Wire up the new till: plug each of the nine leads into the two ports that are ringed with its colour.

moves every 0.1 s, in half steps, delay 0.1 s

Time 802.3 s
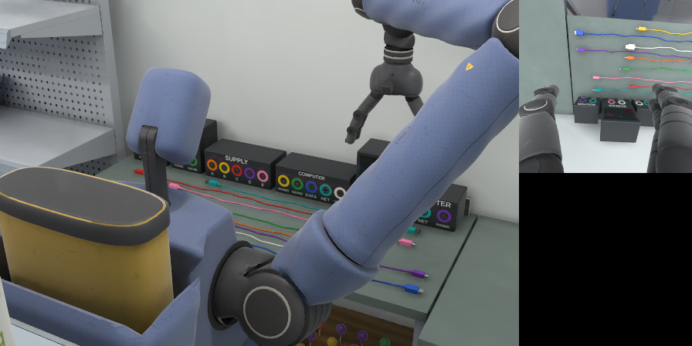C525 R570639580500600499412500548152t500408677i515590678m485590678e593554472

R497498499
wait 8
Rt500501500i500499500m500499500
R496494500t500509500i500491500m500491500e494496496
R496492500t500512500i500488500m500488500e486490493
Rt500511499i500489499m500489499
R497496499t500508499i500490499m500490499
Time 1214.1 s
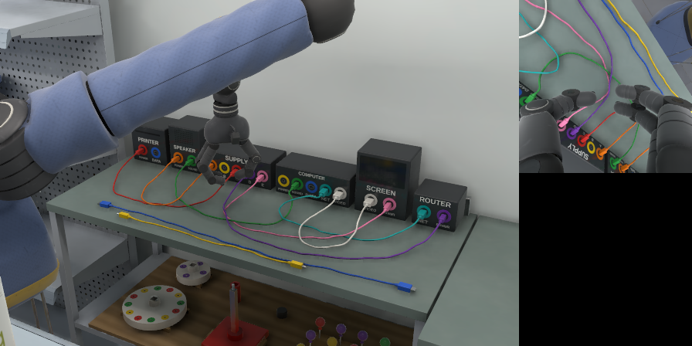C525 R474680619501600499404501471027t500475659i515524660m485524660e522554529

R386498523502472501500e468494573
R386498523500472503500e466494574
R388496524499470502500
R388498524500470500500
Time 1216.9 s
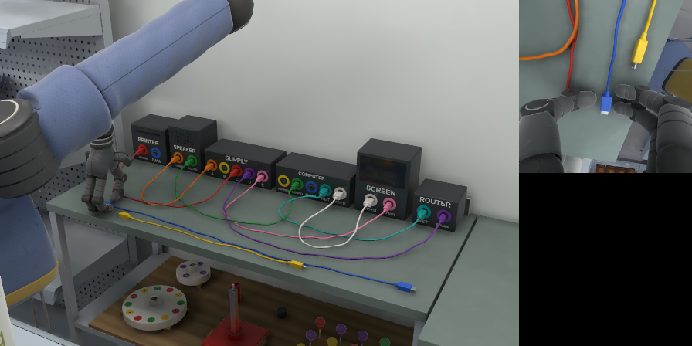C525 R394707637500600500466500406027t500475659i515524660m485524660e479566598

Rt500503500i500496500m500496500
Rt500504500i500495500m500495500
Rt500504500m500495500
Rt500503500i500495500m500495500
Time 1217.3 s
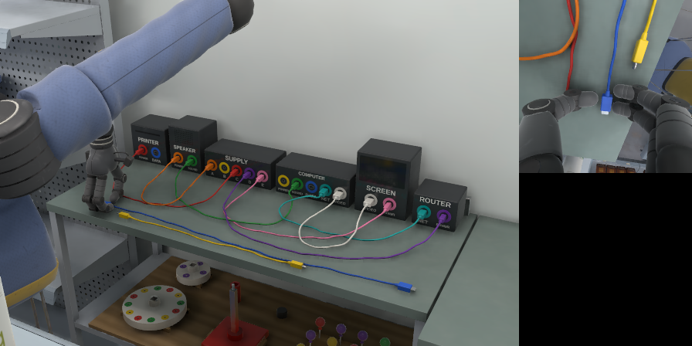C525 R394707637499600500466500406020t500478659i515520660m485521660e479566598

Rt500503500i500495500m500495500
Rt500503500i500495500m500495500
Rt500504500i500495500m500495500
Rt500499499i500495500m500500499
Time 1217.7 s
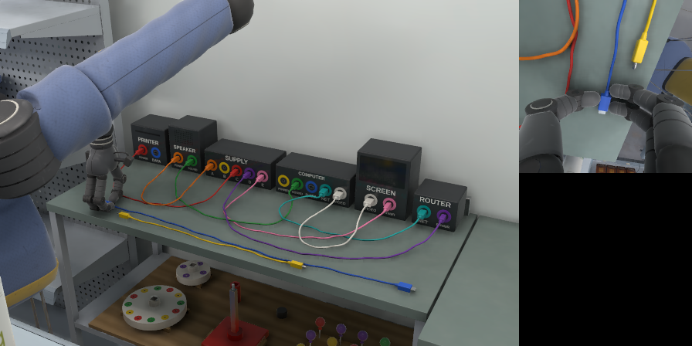C525 R394707637499600500466500406012t500481659i515515660m485516661e479566598

Ri500495500
Rt500501499i500500499m500498499
Rt500511495i500495496m500491496
Rt500519489i500488492m500484492
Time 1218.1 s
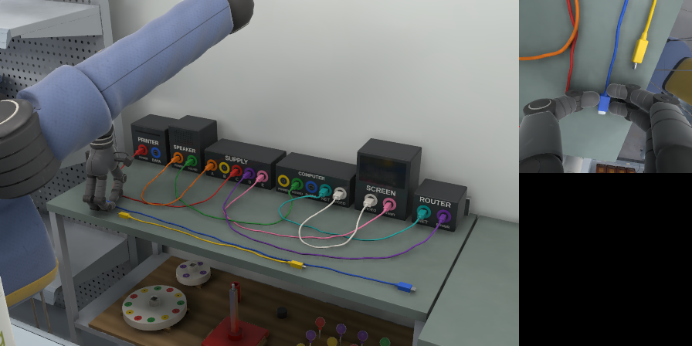C525 R394707637499600500466500406010t500480658i515511660m485515660e479566598

Rt500523485i500483490m500480489
hold
Rt500523485i500483490
Rm500479489
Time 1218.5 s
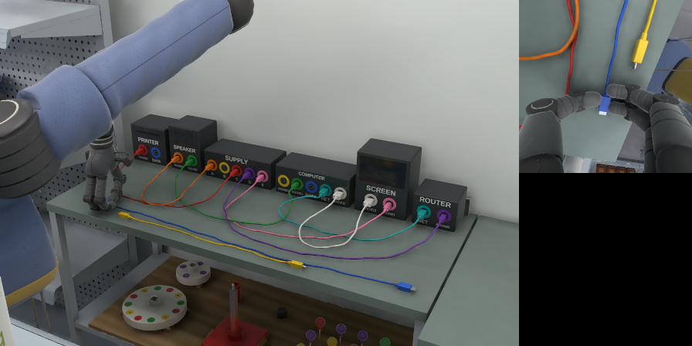C525 R394707637499600500466500406007t500483658i515510659m485515660e479566598

Ri500482489
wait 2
R498496499
R497494500
R497488500
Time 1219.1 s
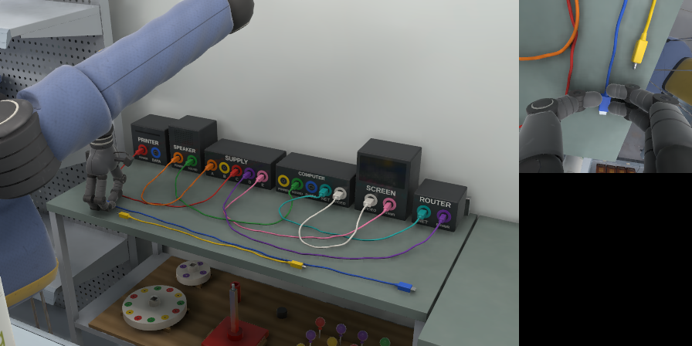C525 R394707637499600500466500406007t500483659i515510659m485515660e479566598

R497480500t500524484m500478488
R498472499
R497466498
R497466498
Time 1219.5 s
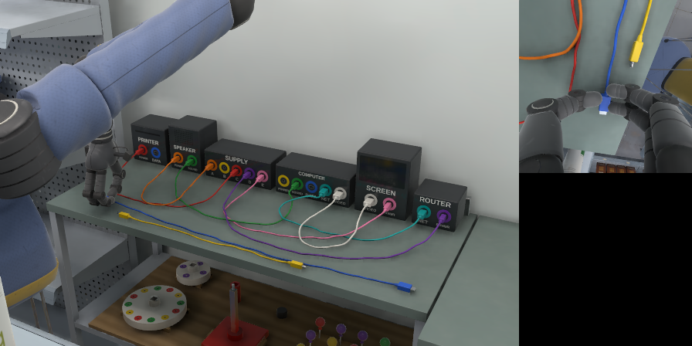C525 R394702637499600500466500406007t500483659i515510660m485515661e479563597

R497468500
R497480500
hold
hold
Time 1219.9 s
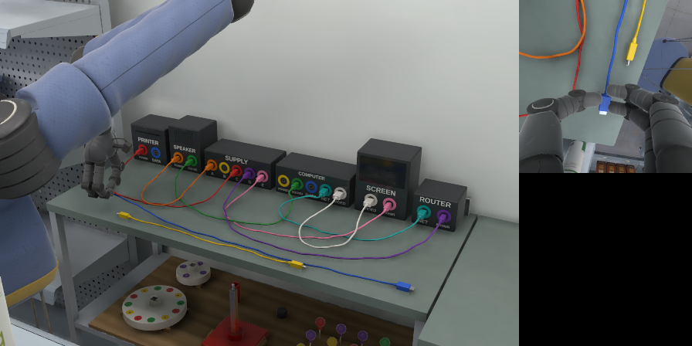C525 R394697637499600500466500406007t500483659i515510660m485515661e480559595

hold
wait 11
R501486516498516499500
R505476531498530499500
R505470538498536499500
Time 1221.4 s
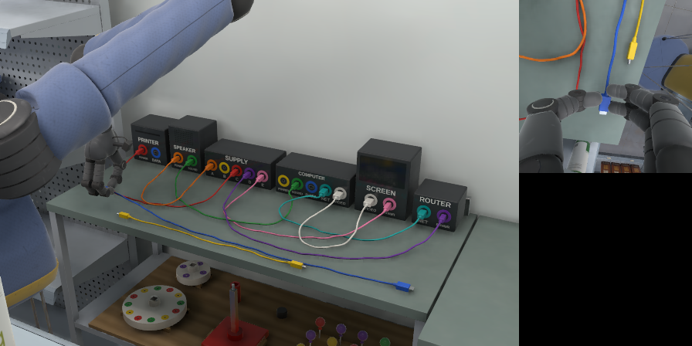C525 R394696639500600500459500409007t500483659i515510660m485515661e479559595

R507472539498538499500e492490501
R505476538497538498500e492494504
R505480538498538499500e497506505
R505486535498538499500e498512506
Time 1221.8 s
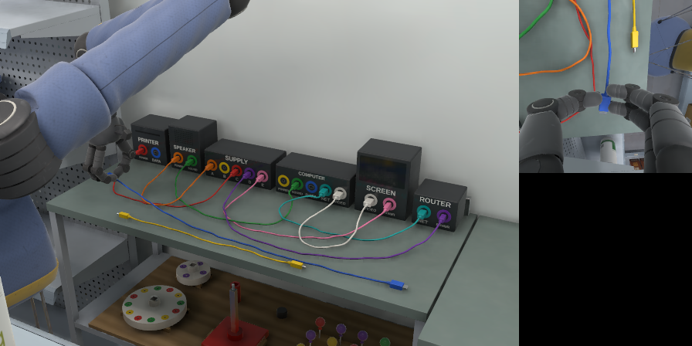C525 R396691647500600498436498423007t500483659i515510660m485515661e478557595

R508488535498538499500e498510506
R505492535497538500500e497512508
R505494535497536500500
R505496535498536499500
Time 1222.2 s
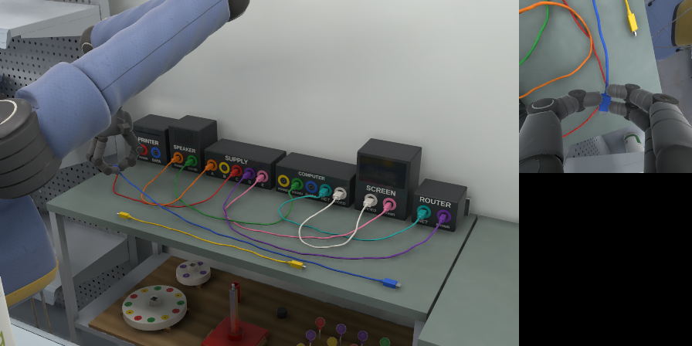C525 R398689655499600496417497444007t500483659i515510660m485515661e477559597

R504496532498538499500
R504498532499538502500
R506498533499538502500
R506498533500538500500
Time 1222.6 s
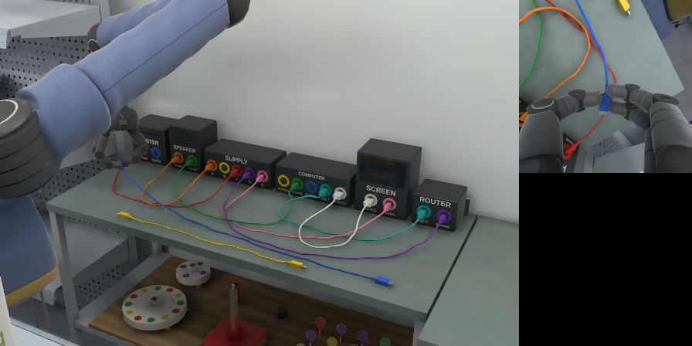C525 R399689662497600495405496469007t500483659i515510660m485515661e477563598

R503498534500538500500
R504500537499538502500
R505502538499538502500e496520509
R509504540499536502500e488508511
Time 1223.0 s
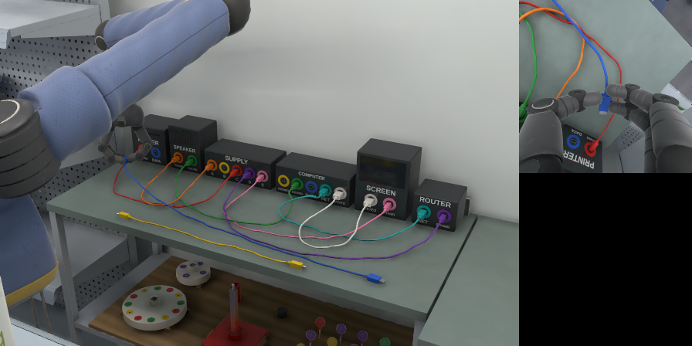C525 R401689669495600494400495497007t500483659i515510660m485515661e477568600

R509506543499536502500e479492512
R512512550499538502500e480502515
R514516556500538500500e486524517
R515526562500536500500e485542521
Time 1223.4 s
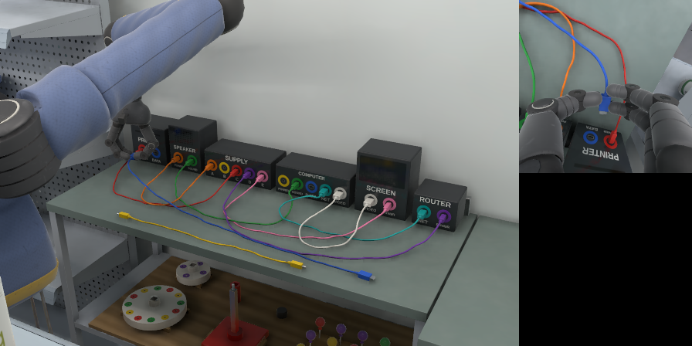C525 R404691679493600494403494524007t500483659i515510660m485515661e474567602

R515526559500530503500e486540520
R510516538502518501500
R502504514
hold
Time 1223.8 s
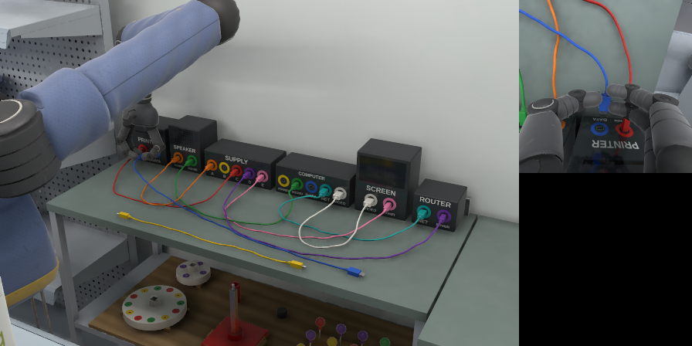C525 R407696689491599495409493541007t500483659i515510660m485515661e471574606

hold
hold
hold
hold
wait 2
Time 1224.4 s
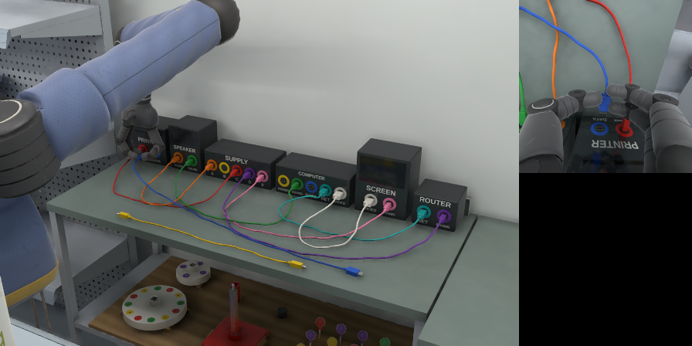C525 R407696689491600496409493541007t500483659i515510660m485515661e471574606

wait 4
R504496508
R509496518
R513496524
R513496524
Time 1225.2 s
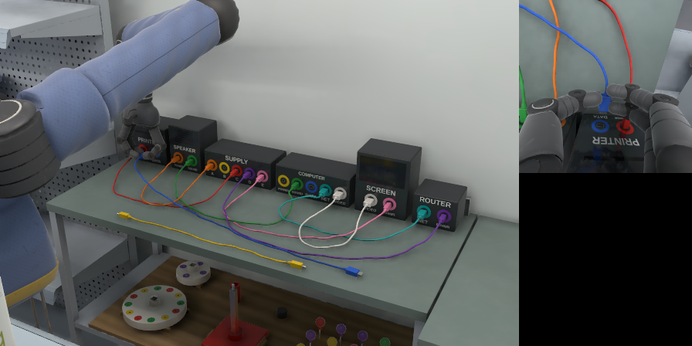C525 R408696691491600496409493541007t500483659i515510660m485515661e470574606

R511496520500502500500
R507498515
R506502509500500500500
R503506507
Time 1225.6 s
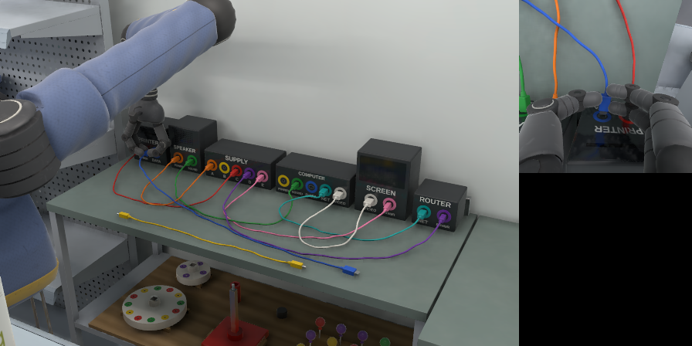C525 R411696695491599496409493542007t500483659i515510660m485515661e468575607

R501508506
R501508506
R501506506
R502504504
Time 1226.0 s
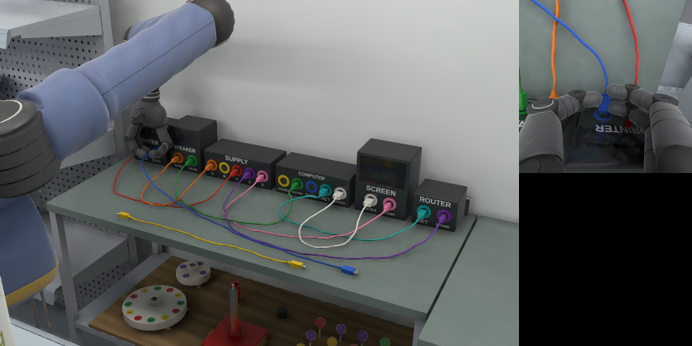C525 R412698697491599496409493541007t500483659i515510660m485515661e468576608

R502500501
R503498500
R498496503
R494496505
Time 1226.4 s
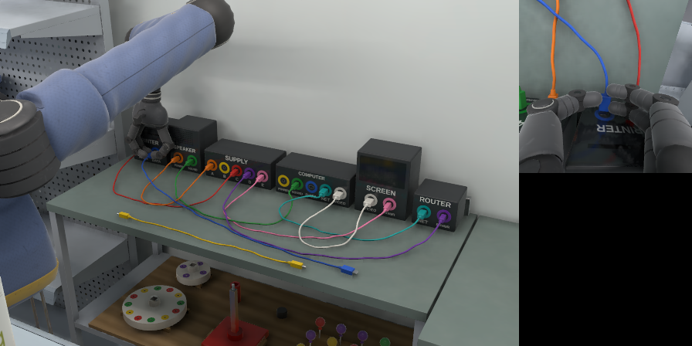C525 R412698697491599496409493541007t500483659i515511660m485515661e468577608

R495496507
R502498504
R504498505
R505496506
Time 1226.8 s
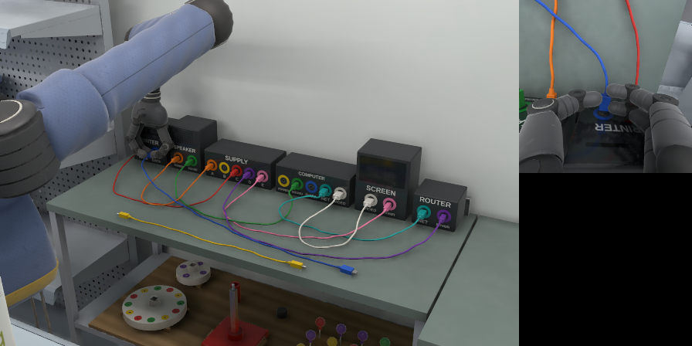C525 R412698698490599496409493541007t500483659i515510660m485515661e467577609

hold
hold
hold
R506498509501502498500
R508498510502502497500
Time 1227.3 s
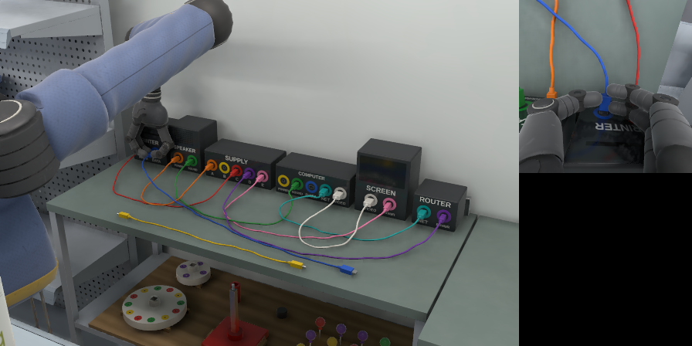C525 R412698698490599496409493541007t500484659i515511660m485515661e467577609

R510498514505502496500
R511498515505502496500
R513498516
R512498518502502497500
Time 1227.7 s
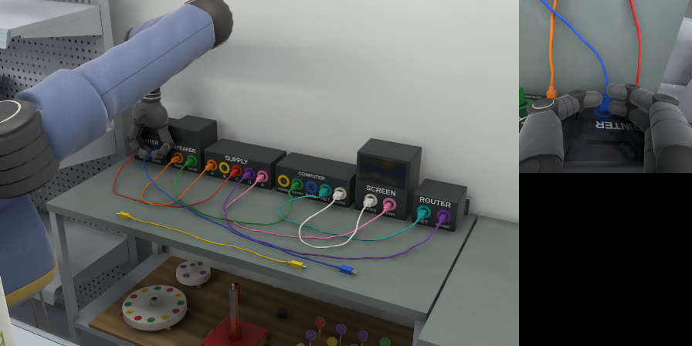C525 R413698699492600498409493541007t500484659i515511660m485516662e467577609

R510498514502502497500
R510498514t500524483i500481488m500476486
hold
hold
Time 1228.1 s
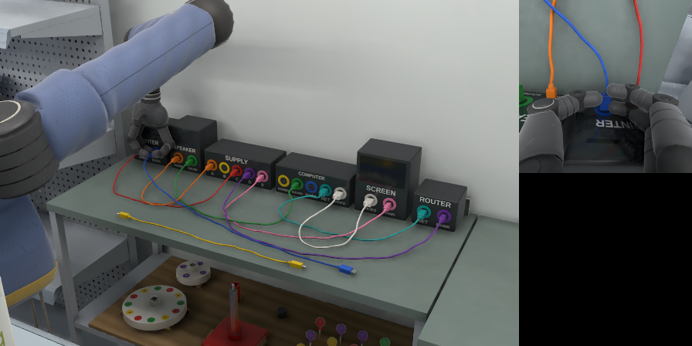C525 R413698700493600500409493540007t500484659i515511660m485515662e468577608

R504496508t500521485i500483489m500479487
R500496503t500510492i500495495m500490493
R498496499t500496498i500508499m500504497
R497496498t500491500i500513500m500508499
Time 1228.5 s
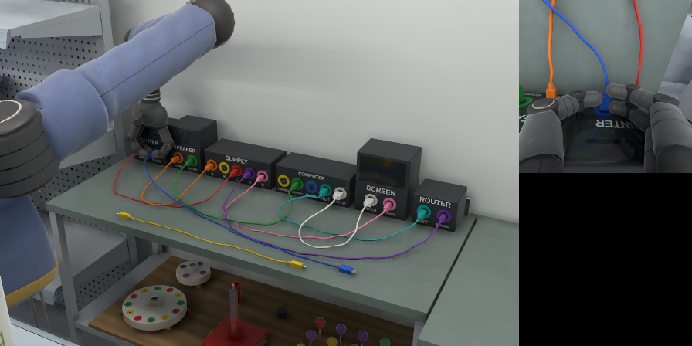C525 R413699700493600501409493540007t500483659i515511659m485516661e468577608

R497492498t500490501i500514501m500509499
R497488498i500508501m500507500
R497482500t500498500m500505500e491490503
R497476498e493484500
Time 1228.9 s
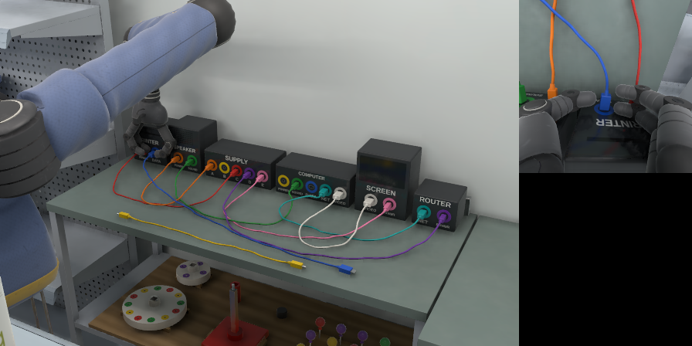C525 R413697699493600500409494541028t500474659i515524660m485525660e468576608

R490470483m500501500
R481472465500504497500m500499500
R473480452499506494500m500498500
R468492444499508492500
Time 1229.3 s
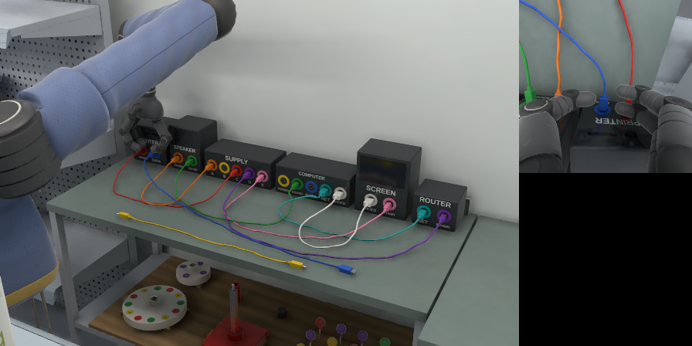C525 R410692695495600500410495543029t500474658i515524660m485526660e469572606

R464500443499508492500m500498500
R467500450499508494500e497494500
R478500468e496496502
R491498489498502499500e499502502
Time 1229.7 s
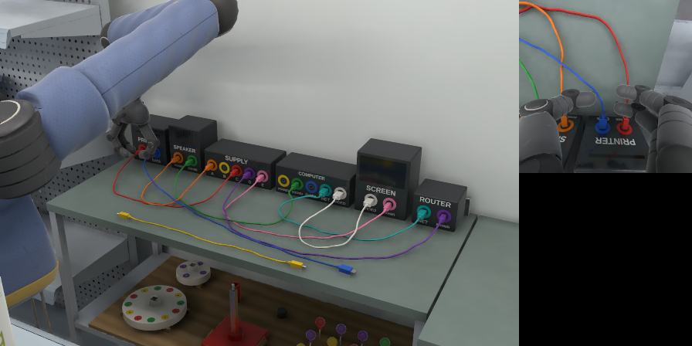C525 R404692684500600500412499548028t500474658i515524660m485524660e470570605

hold
hold
R505470493500504500500e501474491
R513440485500510500500e500436478
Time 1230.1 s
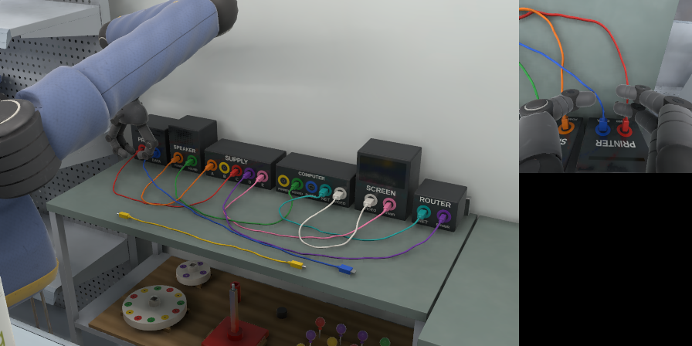C525 R404692683500600500413500548027t500474658i515524660m485524660e470569605

R532432468500514500500e521432463
R546448452500518500500
R567470439500522500500
R578490430498524499500
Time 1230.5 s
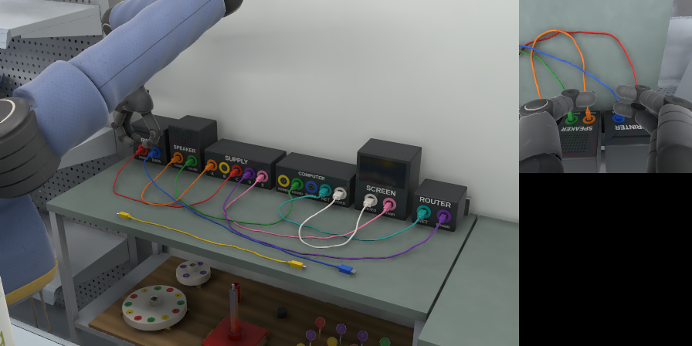C525 R412679676500600501419500558027t500474658i515525660m485524660e475557597

R583498424497524500500e581504430
R581498422499524502500e577500425
R579498421500524500500e574502422
R578498423498524499500e571506423
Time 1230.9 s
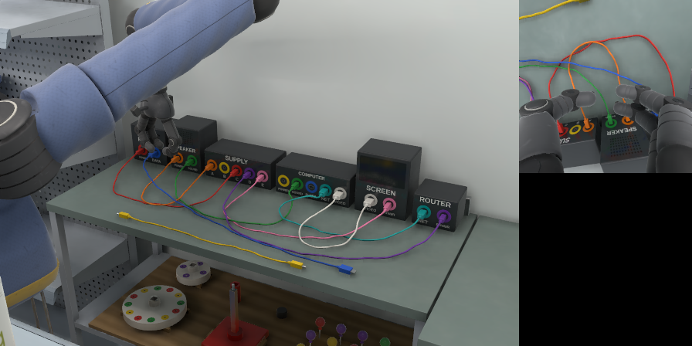C525 R430679660499600501430499572027t500474658i515525660m485524660e492557582

R580498424498524499500e570508417
R580498427497524500500e564506415
R581498425497526500500e559504412
R581496425498524499500
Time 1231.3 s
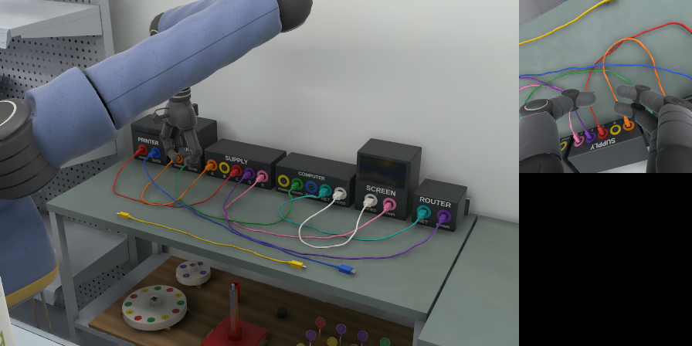C525 R447679644499600500444499583027t500474658i515525660m485524660e507557564

R580498424498524499500e552506407
R580498424498524499500e536474406
R580498424498524499500e532474405
R579496426498524499500e536494403
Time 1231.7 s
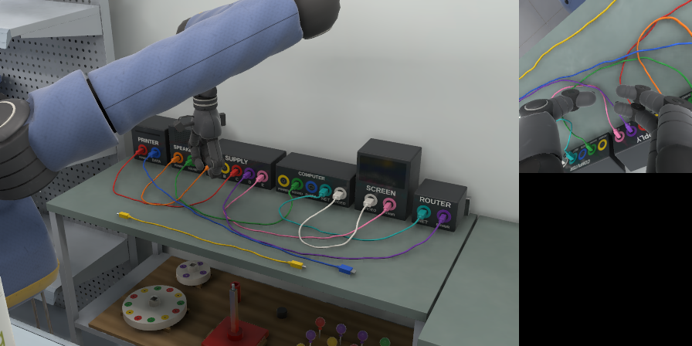C525 R465679627500600500460500592027t500474658i515525660m485524660e517555543

R580498424500524500500e538510397
R581496425500524500500e534512395
R581496422498524499500e530516397
R580498424498524499500e527518399
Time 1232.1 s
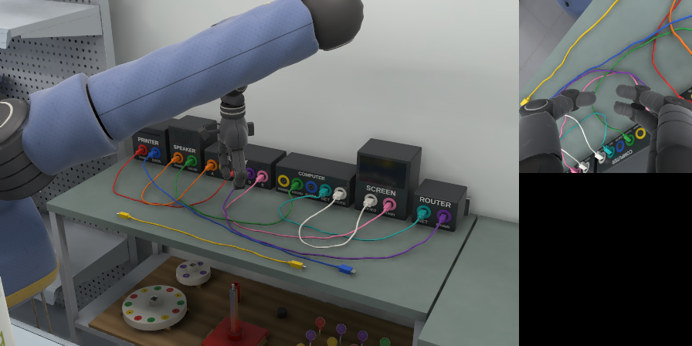C525 R483679611499600500477499597027t500474658i515525660m485524660e525555521

R579498426498524499500e521518400
R579498426498524499500e518518398
R580498424498524499500e514522400
R581496425498524499500e511524400
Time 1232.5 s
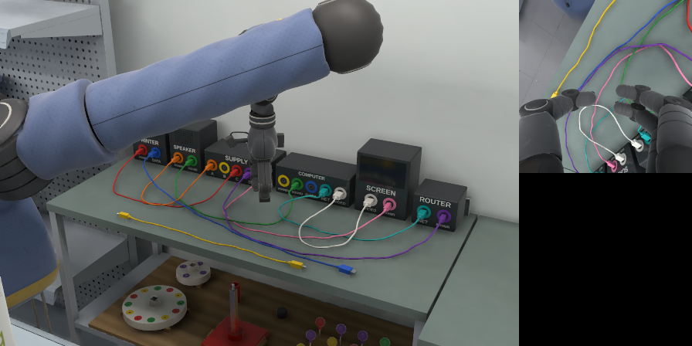C525 R500679595499600500495500600027t500474658i515525660m485524660e529559499

R581496425498524499500e506524404
R580496424498524499500e503524402
R579498426500524497500e499526407
R579498426500524497500e496528414
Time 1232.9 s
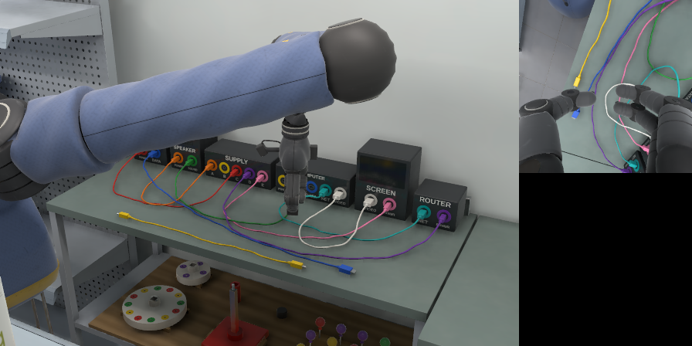C525 R518679579499600500512500599027t500474658i515525660m485524660e531563478

R579508426498526499500e496532419
R578522427498526499500e496538429
R568546438498526499500e498544443
R558566445498526499500e500544458
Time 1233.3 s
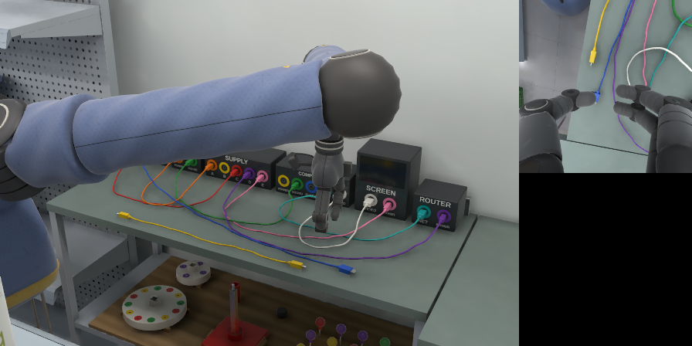C525 R535683563499600500531500595027t500474658i515525660m485524660e530570460

R545576456498524499500e503554471
R536568466500520497500e503548478
R518542481
hold
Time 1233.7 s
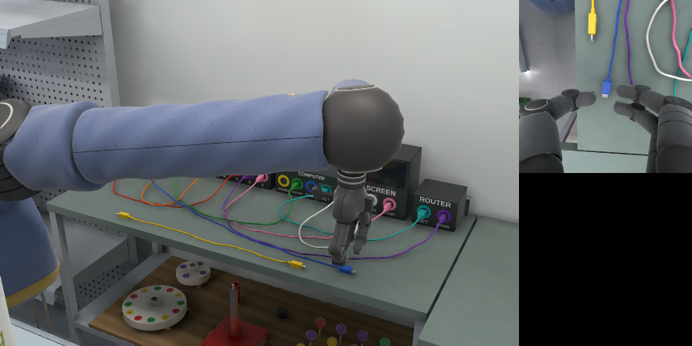C525 R544698554499600500546501589027t500474658i515525660m485524660e530579453

R496496499501500498500
hold
R494500501
R487508508500504500500
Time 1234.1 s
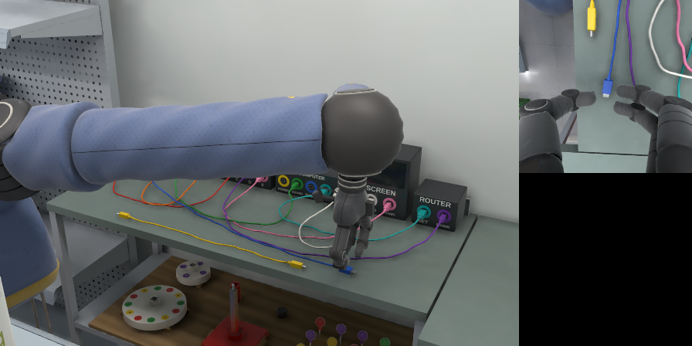C525 R544699554499600500546500589027t500474658i515525660m485524660e530580452

R481518513500508500500
R481524513500508497500
R486524510
R492522504500502500500
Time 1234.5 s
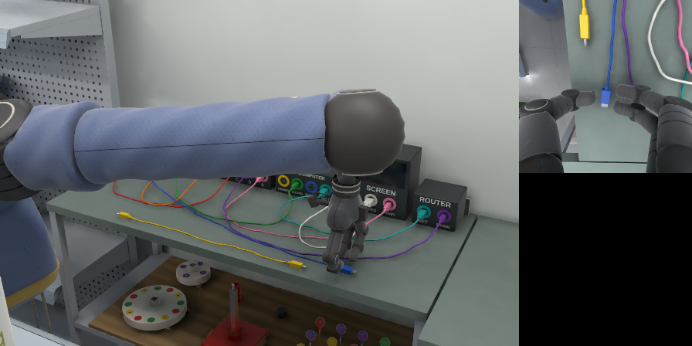C525 R542703557500600500550500587027t500474658i515525660m485524660e531581455

R496520499
R497510500
R497502500
hold
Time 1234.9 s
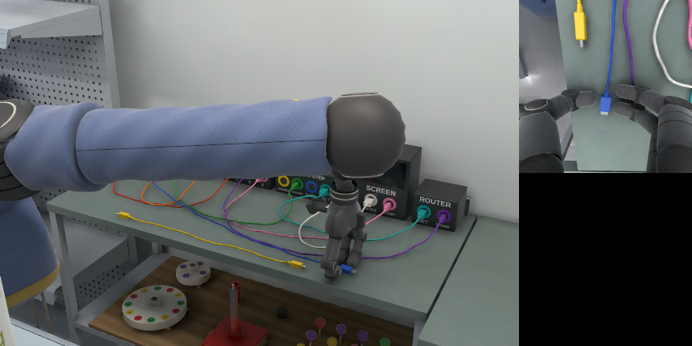C525 R541707557500600500550500586027t500474658i515525660m485524660e531583456

hold
Rt500504500i500496500m500496500
Ri500495500m500495500
Rt500504500i500495500m500495500
Rt500503500i500495500m500495500
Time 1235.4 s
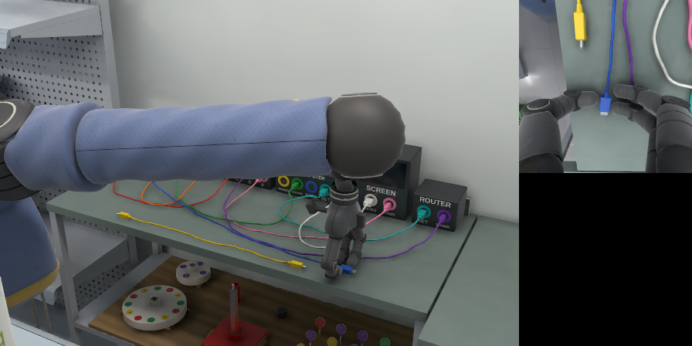C525 R541707557500600500550500586020t500477658i515521660m485520660e531583456

Rt500503500i500495500m500495500
Rt500503500i500495500m500495500
Rt500504500i500495500m500495500
Rt500499500i500495500m500501500
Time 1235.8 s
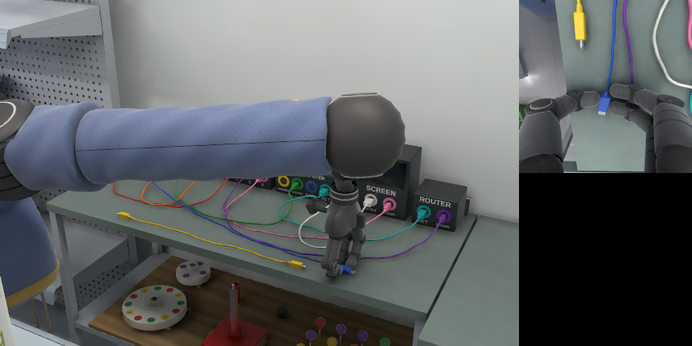C525 R541707557500600500550500586012t500480659i515515660m485515660e531583456

Ri500495500
Ri500495500
Ri500495500
Ri500495500
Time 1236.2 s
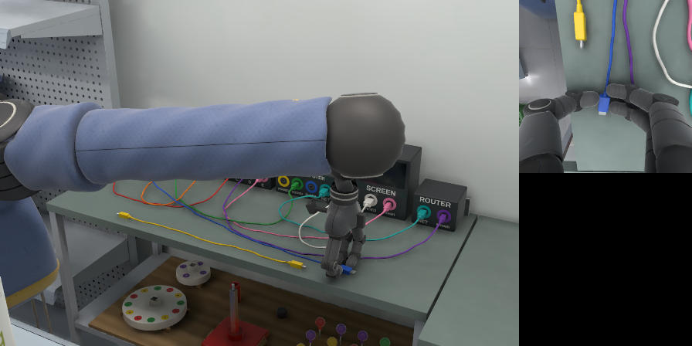C525 R541707557500600500550500586011t500479659i515510660m485517660e531583456

Ri500498500
Rt500510496i500494496m500493497
Rt500518491i500488492m500487493
Rt500522487i500484489m500482491
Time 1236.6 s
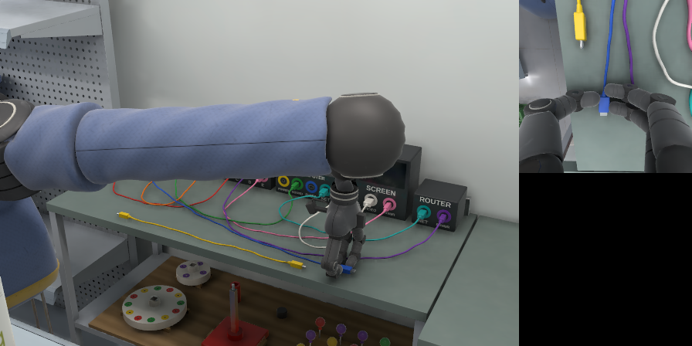C525 R541707557500600500550500586008t500481658i515508660m485516660e531583456

Rt500521487i500483489m500482490
Rt500521487
hold
Rt500521486i500482489
hold
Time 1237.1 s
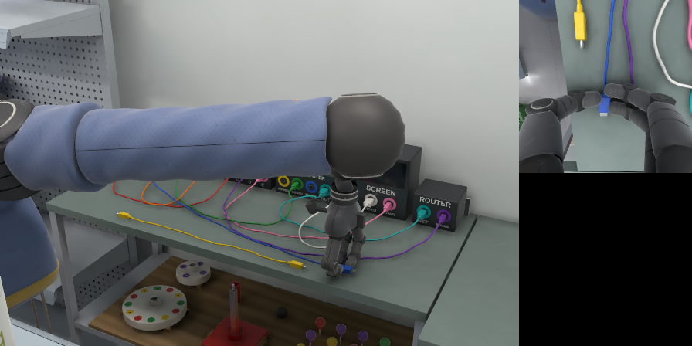C525 R541707557500600500550500586006t500482658i515507660m485515660e531583456

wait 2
R497496500
R497492500t500522485i500482488m500481490
R497484500
R498476499e498494496
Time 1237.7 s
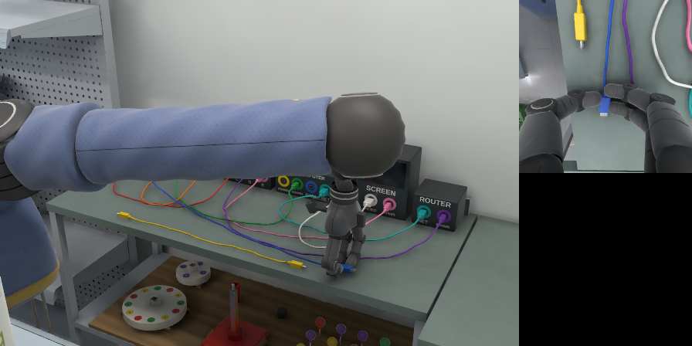C525 R541707557500600500550500586006t500482659i515507660m485515660e531583456

R497470498e497488498
R496466499
R497464500
R497468500
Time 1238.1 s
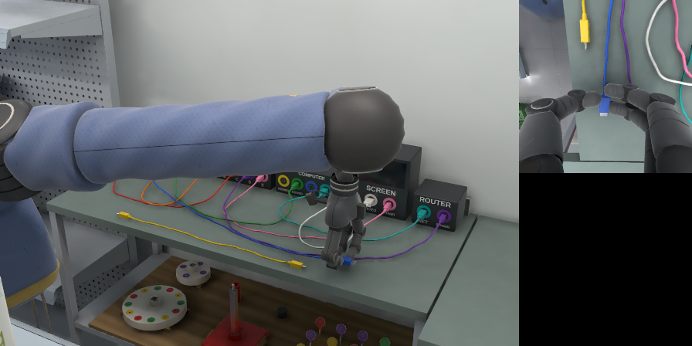C525 R541701557500600500550500586006t500483659i515507660m485515660e530581455

R497480500
hold
hold
hold
